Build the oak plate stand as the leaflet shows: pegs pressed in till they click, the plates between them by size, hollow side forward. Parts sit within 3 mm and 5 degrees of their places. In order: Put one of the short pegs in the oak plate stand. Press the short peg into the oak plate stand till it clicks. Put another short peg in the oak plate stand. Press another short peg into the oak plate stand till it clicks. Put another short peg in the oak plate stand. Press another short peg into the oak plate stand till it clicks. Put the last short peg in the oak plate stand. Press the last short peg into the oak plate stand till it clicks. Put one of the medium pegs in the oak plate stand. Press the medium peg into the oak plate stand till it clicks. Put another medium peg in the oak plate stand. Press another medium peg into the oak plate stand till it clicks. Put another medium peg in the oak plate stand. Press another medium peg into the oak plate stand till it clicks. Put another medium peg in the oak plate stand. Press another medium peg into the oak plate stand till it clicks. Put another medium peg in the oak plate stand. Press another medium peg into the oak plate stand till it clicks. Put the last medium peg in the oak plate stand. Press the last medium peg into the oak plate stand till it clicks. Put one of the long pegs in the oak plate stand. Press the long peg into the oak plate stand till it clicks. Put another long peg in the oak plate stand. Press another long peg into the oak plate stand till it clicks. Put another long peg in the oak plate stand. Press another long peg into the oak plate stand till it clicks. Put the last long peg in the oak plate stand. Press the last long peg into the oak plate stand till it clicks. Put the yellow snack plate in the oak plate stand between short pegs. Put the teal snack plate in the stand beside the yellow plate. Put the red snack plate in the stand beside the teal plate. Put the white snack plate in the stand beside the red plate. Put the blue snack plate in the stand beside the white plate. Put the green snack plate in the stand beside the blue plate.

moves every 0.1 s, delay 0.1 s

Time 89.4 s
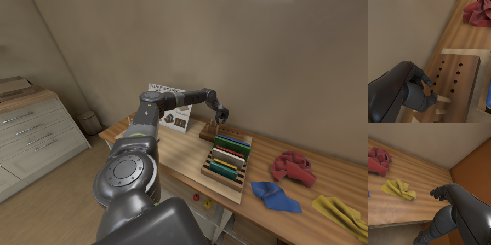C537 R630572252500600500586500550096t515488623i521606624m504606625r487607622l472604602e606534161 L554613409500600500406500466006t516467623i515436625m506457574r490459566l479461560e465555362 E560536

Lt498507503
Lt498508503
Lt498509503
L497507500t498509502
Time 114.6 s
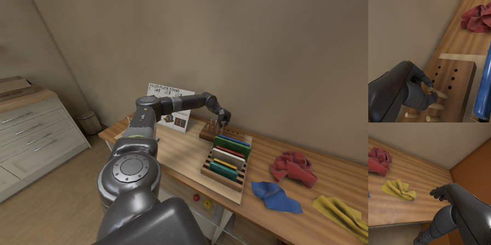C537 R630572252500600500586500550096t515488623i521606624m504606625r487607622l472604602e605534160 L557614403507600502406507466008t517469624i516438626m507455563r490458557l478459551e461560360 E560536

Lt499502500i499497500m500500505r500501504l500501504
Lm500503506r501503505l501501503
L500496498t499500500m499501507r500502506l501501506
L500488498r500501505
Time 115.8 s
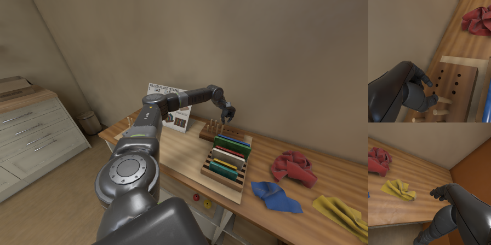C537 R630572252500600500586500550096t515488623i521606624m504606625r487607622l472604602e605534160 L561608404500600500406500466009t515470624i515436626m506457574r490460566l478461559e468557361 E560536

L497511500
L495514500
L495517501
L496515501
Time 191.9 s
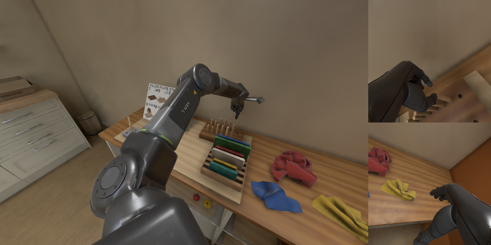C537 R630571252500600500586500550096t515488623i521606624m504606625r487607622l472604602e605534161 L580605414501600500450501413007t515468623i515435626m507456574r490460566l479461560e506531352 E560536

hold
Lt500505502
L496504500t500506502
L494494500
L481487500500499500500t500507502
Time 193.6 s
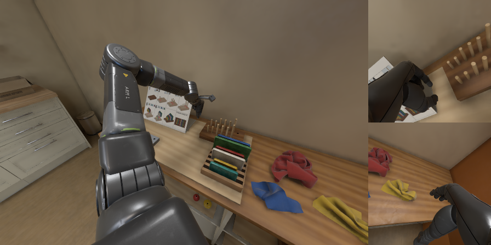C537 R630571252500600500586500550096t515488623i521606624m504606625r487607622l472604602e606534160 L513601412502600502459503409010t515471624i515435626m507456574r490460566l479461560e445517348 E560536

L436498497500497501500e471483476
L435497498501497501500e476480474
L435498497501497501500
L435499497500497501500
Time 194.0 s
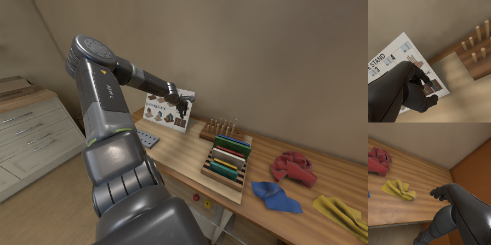C537 R630572252500600500586500550096t515488623i521606624m504606625r487607622l472604602e606534160 L489601411502600503462504408010t515471624i515435626m507456574r490460566l479461560e435510338 E560536

L436499497500497500500
L436499498500497500500
L436499497501497500500
L436498497501497501500
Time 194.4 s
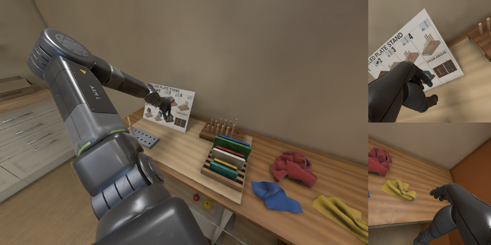C537 R630571252500600500586500550096t515488623i521606624m504606625r487607622l472604602e606534160 L465601411503600504466505406010t515471624i515435626m507456574r490460566l479461560e424510329 E560536

L436499497501497501500
L436499497500497501500
L437499497500497501500
L438499497
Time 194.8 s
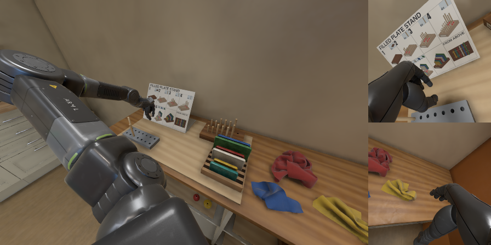C537 R630571252500600500586500550096t515488623i521606624m504606625r487607622l472604602e606534160 L440601410502600505470505405010t515471624i515435626m507456574r490460566l479461560e409520318 E560536

L439499497501498500500
L439501497501497500500
L440505497
L453512498500498501500
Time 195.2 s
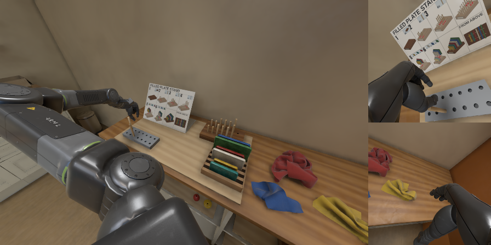C537 R630571252500600500586500550096t515488623i521606624m504606625r487607622l472604602e606534161 L416602409502600506473506404010t515471624i515435626m507456574r490460566l479461560e400532310 E560536

L472519499
L490519500
L499510500
hold
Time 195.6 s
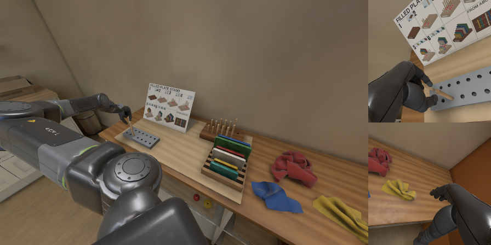C537 R630571252500600500586500550096t515488623i521606624m504606625r487607622l472604602e606534160 L408609409502600505474506404010t515471624i515435626m507456574r490460566l479461560e398539309 E560536

hold
hold
hold
hold
L502499501
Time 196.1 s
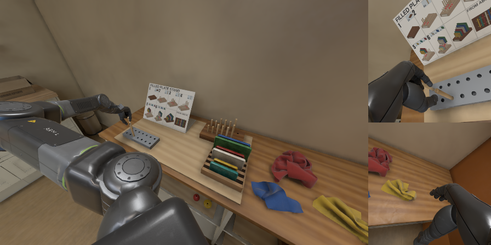C537 R630571252500600500586500550096t515488623i521606624m504606625r487607622l472604602e606534161 L408608409502600506474506404010t515471624i515435626m507456574r490460566l479461560e398539309 E560536

L503499501
hold
hold
hold
L503505500
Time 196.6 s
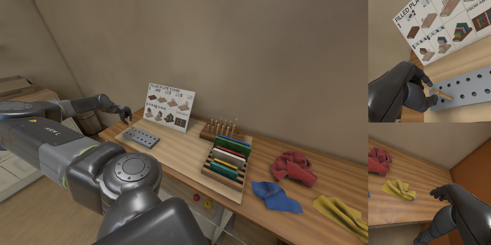C537 R630571252500600500586500550096t515488623i521606624m504606625r487607622l472604602e606534160 L409608409502600506474506404010t515471624i515435626m507456574r490460566l479461560e398538309 E560536

L504511500e501502504
L504514500
L502513500t500498500i501505499
L501508500t500496500i501507499
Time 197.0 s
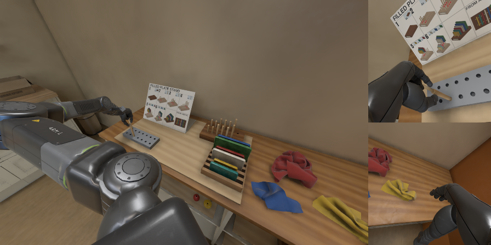C537 R630571252500600500586500550096t515488623i521606624m504606625r487607622l472604602e606534160 L409613409502600506474506404010t515471624i515435626m507456574r490460566l479461560e399540311 E560536

L502504499
L502500499t500496500i500504500
Lt500496500i500503500
Lt500498500i500502500
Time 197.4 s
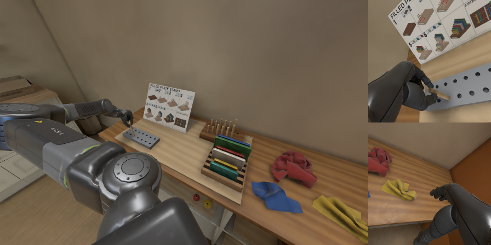C537 R630572252500600500586500550096t515488623i521606624m504606625r487607622l472604602e606534160 L410615409502600506474506404003t515467624i516442625m507456574r490460566l479461560e399541311 E560536

Lt500496499i500504499m500500499l500500499
Lt501491497i502509497m500500497r500500497l500500498
L501494500t501487496i502513495l501500497
L501486500t501488496m500500497r500500497
L504475499t501487496i502514495m500500497r500500497l501499497
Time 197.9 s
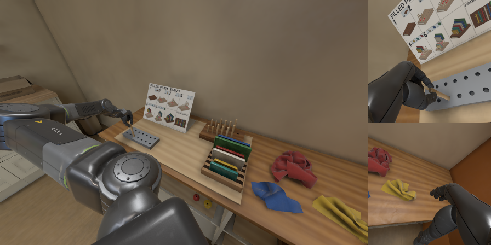C537 R630572252500600500586500550096t515488623i521606624m504606625r487607622l472604602e606534160 L409614409502600506474506404000t515465624i516443625m507456572r490460563l479461557e399540311 E560536

L509466498500501500500m500500497r500500497
L523466497500503500500m500500497r500500497l500500498
L542474496500507500500t501486495m500500497r500499497l500500498
L558483495500509500500e509478505
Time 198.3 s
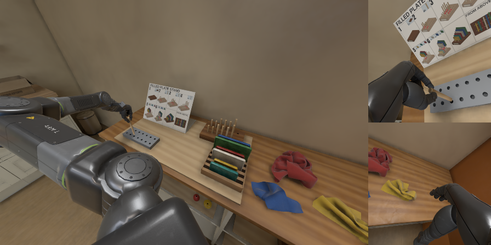C537 R630571252500600500586500550096t515488623i521606624m504606625r487607622l472604602e606534161 L415603408502600506472506404000t515465624i516444625m507456568r490460560l479461555e400533309 E560536

L564486494500510500500m500500497r500499497l500499498e511478508
L565487493500510500500e512479510
L564486493500511499500m500500497r500499498l500499498e512483512
L564486493500511499500e513485514
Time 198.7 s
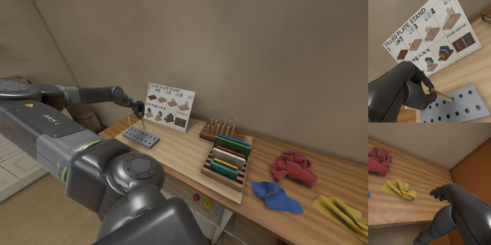C537 R630571252500600500586500550096t515488623i521606624m504606625r487607622l472604602e606534160 L438597406502600505459506409000t515465624i516444625m507456565r490459557l478460552e404524313 E560536

L564486493500510499500
L563486494500510500500m500499499r499498499l500499499
L563486494500510500500
L564486494500511500500
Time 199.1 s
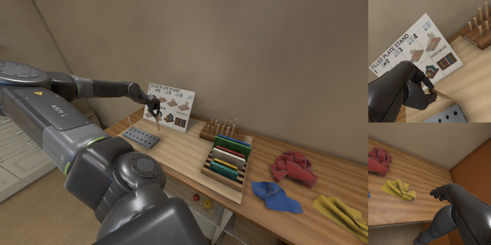C537 R630571252500600500586500550096t515488623i521606624m504606625r487607622l472604602e606534161 L461592404503600505447506415001t515465624i516444625m507455563r490457556l478459551e410519319 E560536

L564486493500510499500
L563486493500510499500
L563486493500510500500
L563486493500510500500e522504527
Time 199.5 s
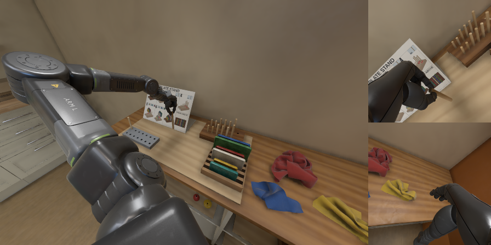C537 R630571252500600500586500550096t515488623i521606624m504606625r487607622l472604602e606534160 L485587401504600504436506423001t515465624i516444625m507455563r490457556l478458550e417518328 E560536

L563487493500510500500e523508529
L563487493500510499500e524514531
L564486493501511499500e526520533
L559487494501510499500
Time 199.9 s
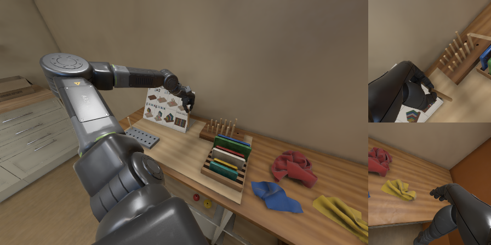C537 R630571252500600500586500550096t515488623i521606624m504606625r487607622l472604602e606534161 L509583399504600504426506432001t515465624i516444625m507455563r490457556l478458550e426523340 E560536

L552488494501509500500
L546488495500507500500e527519524
L543488495500507499500e531497516
L544488495500507499500e537476509
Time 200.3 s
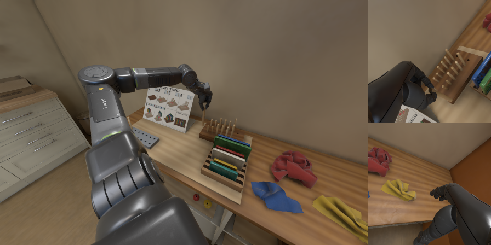C537 R630571252500600500586500550096t515488623i521606624m504606625r487607622l472604602e606534160 L528579397504600503419505441001t515465624i516444625m507455563r490457556l478458550e437529349 E560536

L547487494501508499500e542469506
L553487493501509499500e548472506
L560486493501510499500
L563486493500510499500
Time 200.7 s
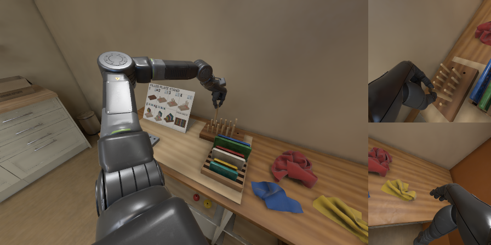C537 R630571252500600500586500550096t515488623i521606624m504606625r487607622l472604602e606534160 L550574395505600503413505452001t515465624i516444625m507455563r490457556l478458550e455518352 E560536

L563487492500510499500
L559494492500510499500
L554506492501509499500
L536527495501506499500
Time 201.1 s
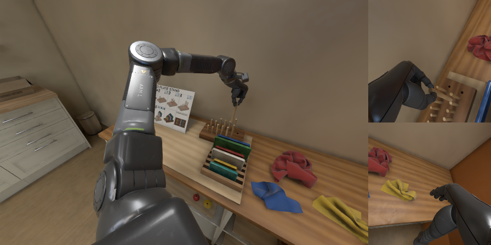C537 R630572252500600500586500550096t515488623i521606624m504606625r487607622l472604602e605534160 L570572393505600502408505462001t515465624i516444625m507455563r490457556l478458550e476516353 E560536

L517546498
L502559500
L498561499500500499500
L498550499
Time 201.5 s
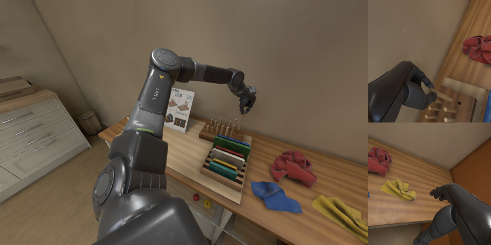C537 R630572252500600500586500550096t515488623i521606624m504606625r487607622l472604602e605534160 L577590392505600502406506465001t515465624i516444625m507455563r490457556l478458550e482524356 E560536

L499536499
L500520499t502487496
hold
hold
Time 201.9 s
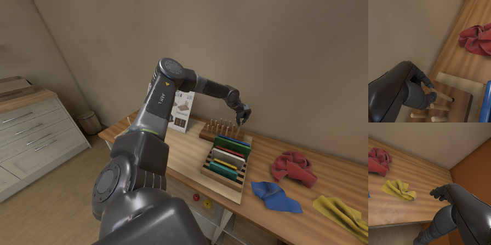C537 R630572252500600500586500550096t515488623i521606624m504606625r487607622l472604602e605534160 L577603392506600502406506466001t515465624i516444625m507455563r490457556l478458550e484528357 E560536

hold
hold
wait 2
L498498498
hold
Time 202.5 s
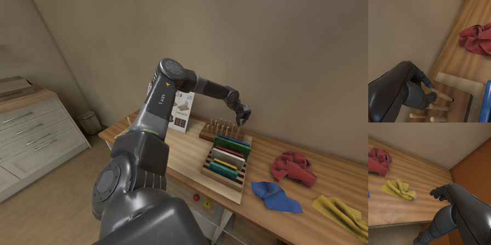C537 R630572252500600500586500550096t515488623i521606624m504606625r487607622l472604602e605534160 L577603392506600502406506466001t515465624i516444625m507455563r490457556l478458550e484528357 E560536

hold
hold
L500500499
L500502499
L500503499
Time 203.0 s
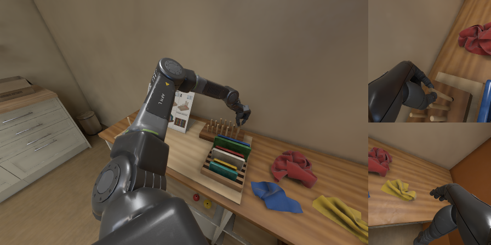C537 R630572252500600500586500550096t515488623i521606624m504606625r487607622l472604602e605534160 L577604392506600502406506466001t515465624i516444625m507455563r490457556l478458550e484528357 E560536

L500504499
L500505499
L499505499
L499503499
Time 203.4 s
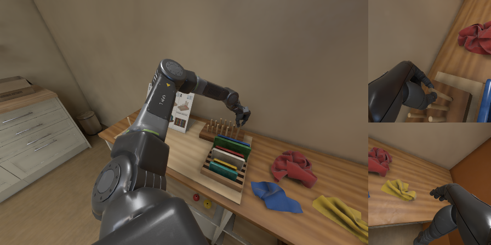C537 R630572252500600500586500550096t515488623i521606624m504606625r487607622l472604602e605534160 L577606392506600502406506466001t515465624i516444625m507455563r490457556l478458550e484529357 E560536

hold
hold
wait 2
L500500499
L499502499t501490497i502510496
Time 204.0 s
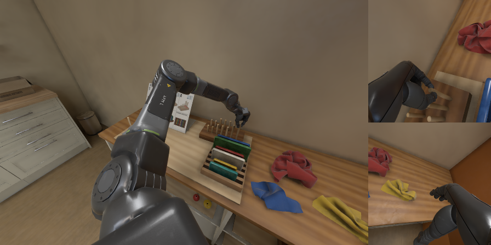C537 R630572252500600500586500550096t515488623i521606624m504606625r487607622l472604602e605534160 L577607392506600502406506466001t515465624i516444625m507455563r490457556l478458550e484529357 E560536

Lt500497499i500504499
Lt500501500i500499500
L499500499t500501500i500499500
Lt500502500i500498500
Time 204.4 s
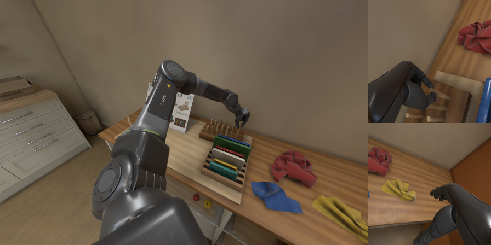C537 R630572252500600500586500550096t515488623i521606624m504606625r487607622l472604602e605534160 L577607392506600502406506466004t515467624i516442625m507455563r490457556l478458550e485529357 E560536

L500499499t500502500i499498500
Lt500504500i499494500m500500502r500501501l500501501
Lm500499504r500501502l501503503
Lt500502500m499501505r500502506l500501504
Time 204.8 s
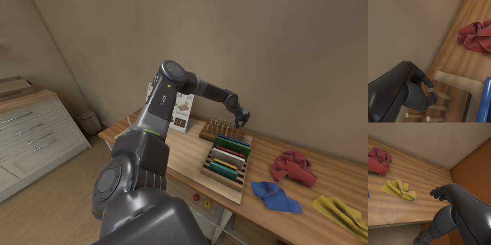C537 R630572252500600500586500550096t515488623i521606624m504606625r487607622l472604602e605534160 L577607392506600502406506466010t515470624i515437625m507455565r490458557l478460552e485529357 E560536

Lm499502507r500501504l501501503
L499496499m500502506r500501506l501500506
L499487499m500500505r500501505l501501504
L500478499m500500502l500500504
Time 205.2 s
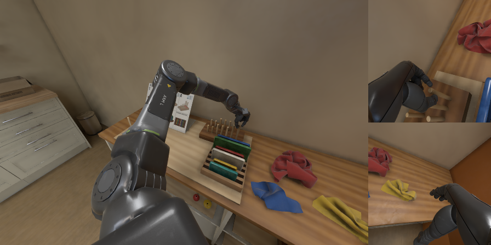C537 R630572252500600500586500550096t515488623i521606624m504606625r487607622l472604602e605534160 L577606392506600502406506466010t515471624i515435625m507457572r490459564l479461558e484529357 E560536

L501477499499500501500m500500502l500500502
L503484500499500503500r500500501
L508492502499500504500
L512497503499500505500
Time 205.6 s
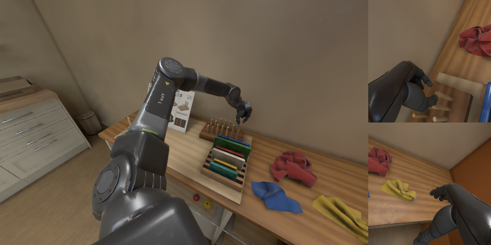C537 R630572252500600500586500550096t515488623i521606624m504606625r487607622l472604602e605534160 L578600392503600501406503465010t515471624i515435625m507457574r490460566l478461560e486527356 E560536

L511502502
L506504501
L500508499
L497510499
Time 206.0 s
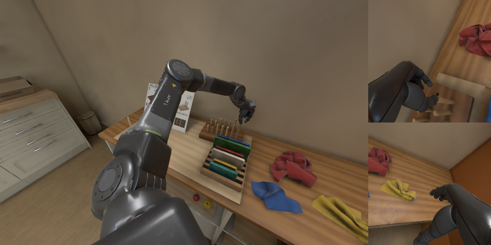C537 R630572252500600500586500550096t515488623i521606624m504606625r487607622l472604602e605534160 L581602393500600500406500465010t515471624i515435625m507457574r490460566l478461560e490529356 E560536

L496514499e504504501
L496516500
L497515500
L496514500
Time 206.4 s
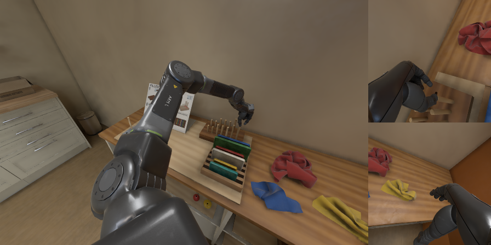C537 R630572252500600500586500550096t515488623i521606624m504606625r487607622l472604602e605534161 L581605393501600500406501465008t515469623i515435625m507457574r490460566l478461560e491530357 E560536

hold
Lt499504502
L497510501t499505502
Lt499506502
Lt499507502
L496506501t499508502
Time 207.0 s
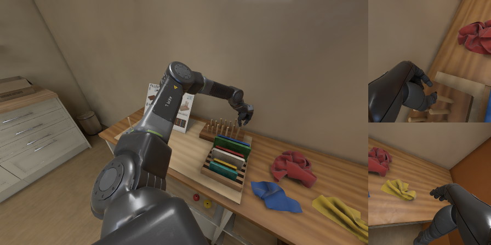C537 R630572252500600500586500550096t515488623i521606624m504606625r487607622l472604602e606534161 L581605394501600500406501465006t515467623i515435625m507457574r490460566l478461560e491530357 E560536

L494496501t499508502
L485489503500498500500t499508502
L471484506500494499500t499505501
L456485507501490499500t500498499
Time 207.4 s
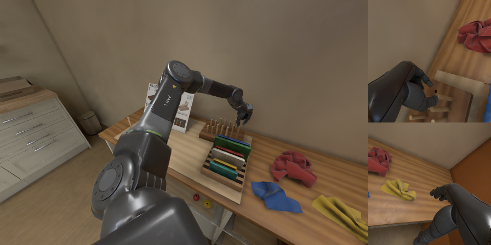C537 R630572252500600500586500550096t515488623i521606624m504606625r487607622l472604602e605534160 L577603394500600500407500464014t514475626i515435625m507457574r490460566l478461560e485527356 E560536

L445491508501488500500t501496499
L440496508501487500500
L439499510500487500500e456486493
L439500510500487500500t500499500
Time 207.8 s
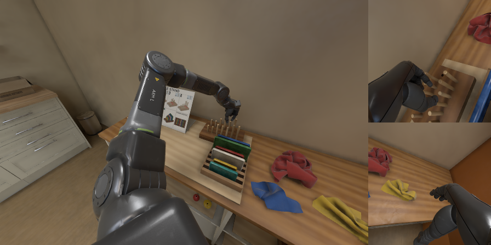C537 R630571252500600500586500550096t515488623i521606624m504606625r487607622l472604602e605534160 L557601398501600501414501450011t515472625i515435625m507457574r490460566l478461560e468521355 E560536

L439499511500486500500
L440499510500486500500
L439498510501487501500e462490486
L439499510501487501500e467488484
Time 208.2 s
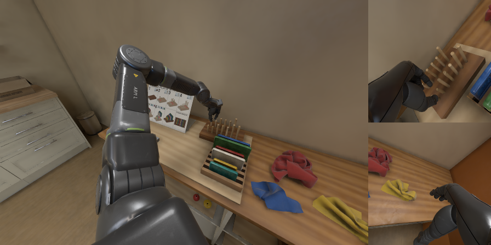C537 R630571252500600500586500550096t515488623i521606624m504606625r487607622l472604602e605534160 L534601402502600501424502435010t515471625i515435625m507457574r490460566l478461560e452517350 E560536

L438497511501487501500e471485481
L439498511501486501500
L439498511501486501500
L439498510500486501500
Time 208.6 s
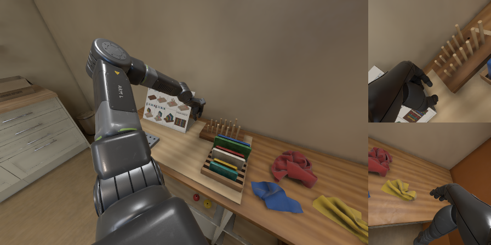C537 R630571252500600500586500550096t515488623i521606624m504606625r487607622l472604602e606534160 L508601407501600503439503421010t515471625i515435625m507457574r490460566l478461560e442512343 E560536

L439498511500487500500
L439499511500487500500e482492484
L440499511501487500500e485492485
L440498510501486501500e485495486
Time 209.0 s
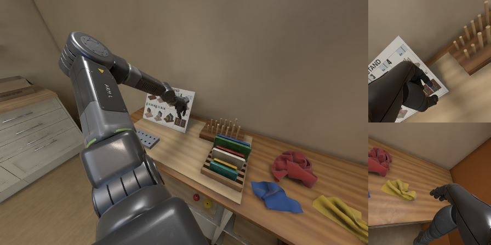C537 R630571252500600500586500550096t515488623i521606624m504606625r487607622l472604602e606534160 L488601411502600503451503413010t515471625i515435625m507457574r490460566l478461560e434509337 E560536

L440498510501486501500e481501486
L440499510500487501500e480504487
L440499511500487500500e480507489
L439499511501487500500e481508489
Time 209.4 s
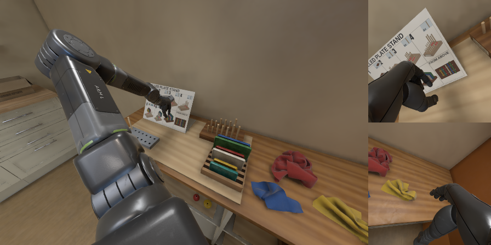C537 R630571252500600500586500550096t515488623i521606624m504606625r487607622l472604602e606534160 L464601415501600504468504405010t515471625i515435625m507457574r490460566l478461560e426510332 E560536

L440499511501486500500e482510490
L440499510501486501500e483511491
L441498511500486500500e483513493
L441499510500487501500
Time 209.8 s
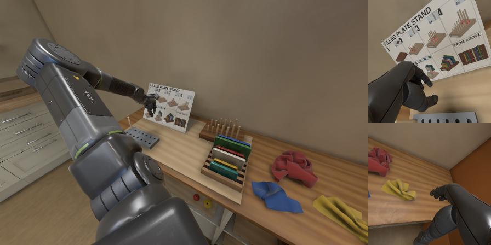C537 R630571252500600500586500550096t515488623i521606624m504606625r487607622l472604602e606534160 L441601420501600505485505401010t515471625i515435625m507457574r490460566l478461560e419515328 E560536

L441499511501487500500
L441499511501487501500
L440498511501487500500
L444501510501487500500
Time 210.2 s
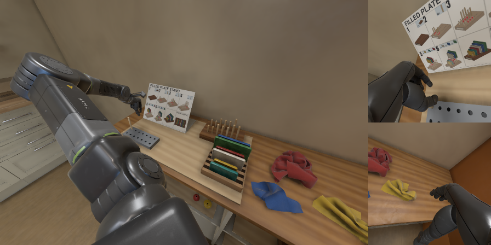C537 R630572252500600500586500550096t515488623i521606624m504606625r487607622l472604602e606534160 L418601424500600505503505400010t515471625i515435625m507457574r490460566l478461560e414522327 E560536

L450506509501488500500
L463513507500491501500
L479518504500495501500
L493517501
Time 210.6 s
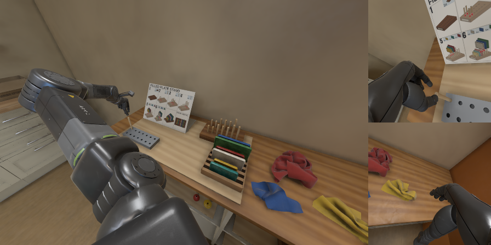C537 R630571252500600500586500550096t515488623i521606624m504606625r487607622l472604602e606534160 L400605428500600506517506402010t515471625i515435625m507457574r490460566l478461560e412530329 E560536

L500510500
hold
hold
hold
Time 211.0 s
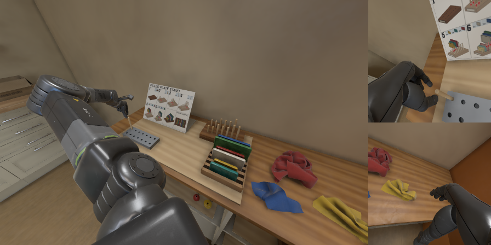C537 R630572252500600500586500550096t515488623i521606624m504606625r487607622l472604602e606534160 L399608428499600506517506402010t515471625i515435625m507457574r490460566l478461560e412532330 E560536

hold
hold
hold
L502499500
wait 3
L503505500
L504511500
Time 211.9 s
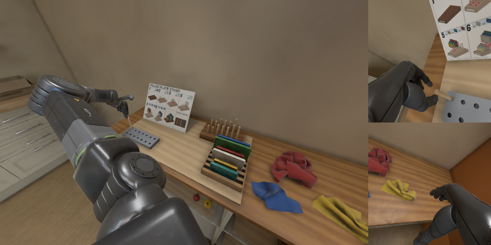C537 R630571252500600500586500550096t515488623i521606624m504606625r487607622l472604602e606534160 L399609428499600506517506402010t515471625i515435625m507457574r490460566l478461560e412532330 E560536

L504514500
L502512500t500496500i500503500
L501508499t500494500i501505500
L501504499t500494500i501505500
